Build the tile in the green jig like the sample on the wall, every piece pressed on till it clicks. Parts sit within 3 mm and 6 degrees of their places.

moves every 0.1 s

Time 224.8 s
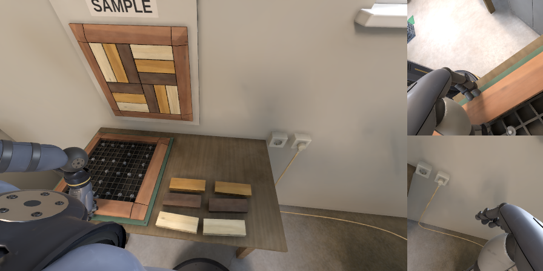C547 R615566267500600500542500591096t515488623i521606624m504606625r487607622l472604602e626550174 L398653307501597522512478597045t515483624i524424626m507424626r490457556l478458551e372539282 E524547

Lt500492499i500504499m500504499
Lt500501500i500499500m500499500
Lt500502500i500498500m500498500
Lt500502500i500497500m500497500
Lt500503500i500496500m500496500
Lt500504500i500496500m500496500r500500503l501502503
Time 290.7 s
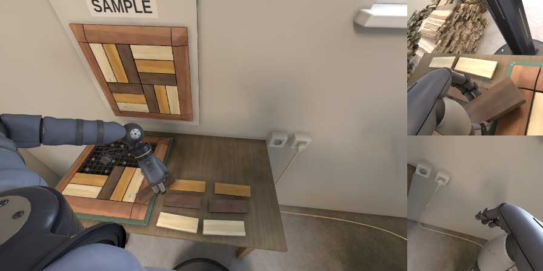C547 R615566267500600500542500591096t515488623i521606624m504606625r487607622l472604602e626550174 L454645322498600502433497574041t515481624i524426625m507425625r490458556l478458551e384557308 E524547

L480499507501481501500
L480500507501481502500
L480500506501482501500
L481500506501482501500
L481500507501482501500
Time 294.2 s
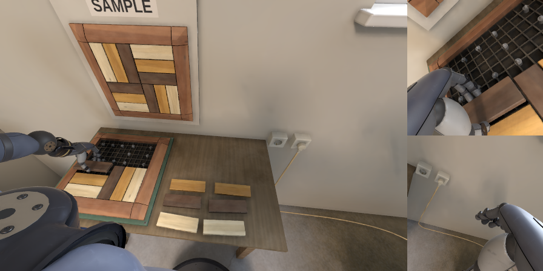C547 R615565267500600500542500591096t515488623i521606624m504606625r487607622l472604602e626550174 L384645347498598481489481402041t515482624i523426625m505426625r490457556l478458551e369542273 E524547

hold
hold
L500506500500500499500
L499511501
L499511501500500499500
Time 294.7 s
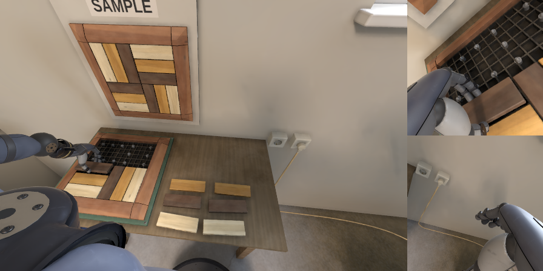C547 R615565267500600500542500591096t515488623i521606624m504606625r487607622l472604602e626550174 L384648347498598481489481402041t514481624i523426625m505425625r490457556l478458551e369543274 E524547

L500508500
L500506499
L500505499t502478495i500511498m500511497
Lt501492499i500504499m500504499
Lt500501500i500499500m500499500
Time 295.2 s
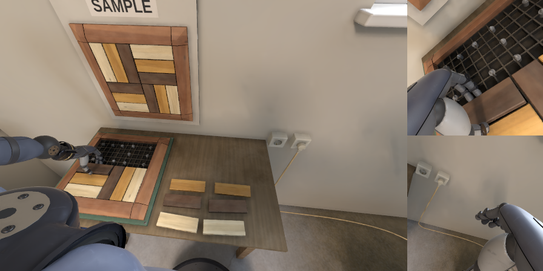C547 R615565267500600500542500591096t515488623i521606624m504606625r487607622l472604602e626550174 L383650347499598481489481402042t514483624i524426625m505425625r490457556l478458551e370544276 E524547

Lt500502500i499497500m500498500
Lt500502500i500496500m500497500
Lt500503500i500496500m500496500
Lt501504500r500502504l500500503
Lt501502500l500501503
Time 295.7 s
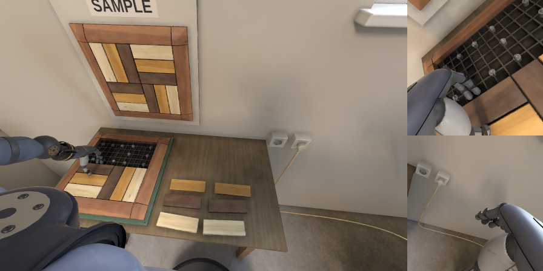C547 R615565267500600500542500591096t515488623i521606624m504606625r487607622l472604602e626550174 L383650347499598481489481402052t514487624i524420625m506420625r490458558l478459553e370544276 E524547

L500498500i500499500m501499500r500502507l501502506
L500490497
L500483492499500500500r500500504l500500503
L499486482497500501500r500500502l500500502
L499495474497500501500r500500502e498493481
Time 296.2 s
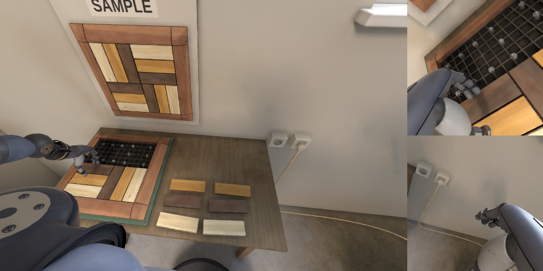C547 R615565267500600500542500591096t515488623i521606624m504606625r487607622l472604602e626550174 L383645342498598479489479403052t515487624i524420625m506420625r490460564l478460558e369541271 E524547

L499506481498500501500r500500502
L499513493l500501501
L500516500
L500517500
L499516498i500496501
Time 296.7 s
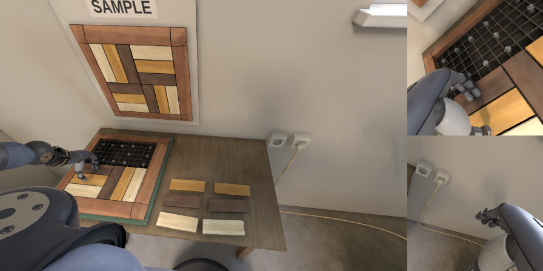C547 R615566267500600500542500591096t515488623i521606624m504606625r487607622l472604602e625550175 L382649341498598481489481402047t515487624i523426624m506424624r490460566l478461560e368541271 E524547

Li501493502m500494502
Li501491502m500493502
Li501490502m500492502
L499512496i502488502m501490502
L499503496i502487503m501489503
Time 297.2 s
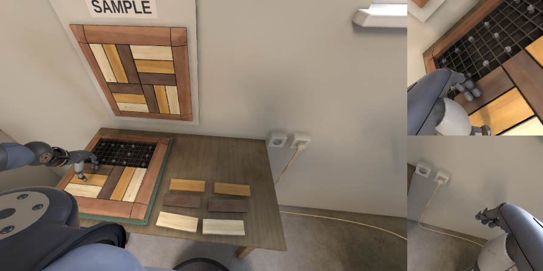C547 R615566267500600500542500591096t515488623i521606624m504606625r487607622l472604602e625550175 L382648340498598481489481402049t515487624i523424624m506422624r490460566l478461560e368541271 E524547

L501493497i502486502m501489502
L515490501497497500500i502488501
L531491502499494500500i500498500m500499500
L545494500501491500500i499506499m500505499e499509501
L552496500503490500500i499508499e499517504
